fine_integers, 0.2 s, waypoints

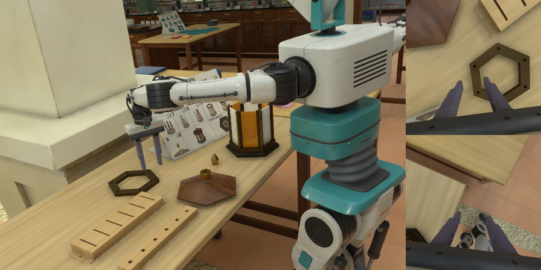R 330 -360 973, 0 0 -100, -85 -53 0, 62. L 543 391 879, -1 -1 -100, 20 98 -1, 52. Base. Camera -614 1001 1502, 74 -55 -38, -63 -77 -11
33043,-35953,97268,27455,-15214,-9,6158,54255,39101,87875,-3109,-31189,119,5197,0,0,0

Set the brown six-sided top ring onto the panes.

33031,-35959,97263,27452,-15210,-17,6158,54762,39695,86050,-3269,-31258,36,5197,22,2,2
